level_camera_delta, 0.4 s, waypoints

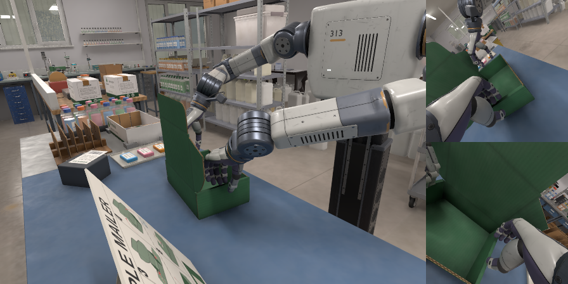R -98 324 823, 1 100 -1, -85 0 -53, 48, tips 15 15 125, 21 78 126, 4 78 126, -12 79 122, -27 81 109. L 19 339 604, -10 99 14, 46 17 -87, 21, tips 15 -28 124, 21 -66 126, 4 -62 122, -13 -67 122, -28 -69 109. Base. Camera 428, -2 35 94, 100 5 0

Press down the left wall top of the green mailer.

R498491501501499499508t500494500i500506500m500506500r500506500l500506500 L499508498498500497508t500500500i500500499m498484509r500500500l500500500
